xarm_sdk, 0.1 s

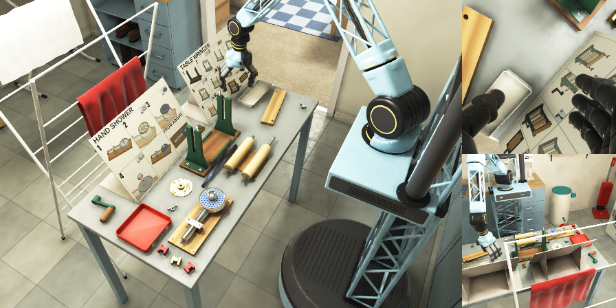R 732 -221 148, 3 4 -100, 82 57 5, 95, tips 0 -60 176, 30 58 178, 0 58 178, -30 58 178. Camera 64 1009 1160, 34 -60 -73, -87 -49 0
arm.set_servo_cartesian([731.6, -221.4, 148.2, 177.3, -0.6, 124.6])
arm.set_gripper_position(529)
arm.move_thumb(0.0, -60.5, 175.5)
arm.move_index(30.3, 57.7, 177.9)
arm.move_middle(0.0, 57.7, 177.9)
arm.move_ring(-30.3, 57.6, 177.9)

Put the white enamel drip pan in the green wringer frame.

arm.set_servo_cartesian([721.3, -272.5, 142.9, 177.8, -0.6, 115.7])
arm.set_gripper_position(532)
arm.move_thumb(0.0, -61.1, 175.7)
arm.move_index(30.3, 58.1, 177.9)
arm.move_middle(0.0, 58.1, 177.9)
arm.move_ring(-30.3, 58.1, 177.9)
